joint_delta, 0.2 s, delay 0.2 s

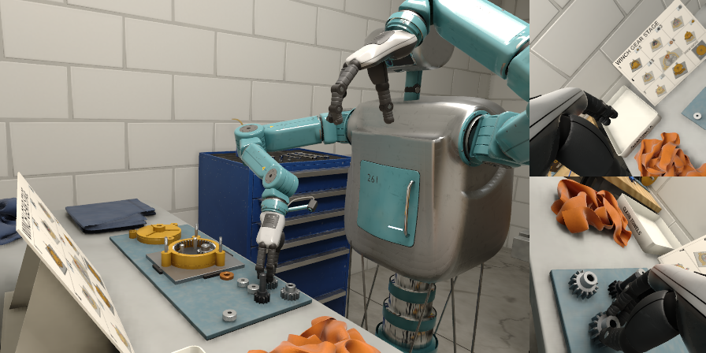R joints 88 31 -103 113 42 -52 57, 461 -23 843, 0 0 -100, 74 68 0, 14, tips 15 33 124, 21 62 126, 4 62 126. L joints 113 48 -55 116 83 -112 62, 446 220 1212, 0 0 -100, -100 0 0, 96, tips 15 12 123, 21 -106 124, 4 -106 125. Torso joints 271. Base. Camera 903 709 1226, -49 -86 -18, -87 49 4

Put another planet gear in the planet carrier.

R538511521529550475488486t501510497i500493498m500496499 B500500500
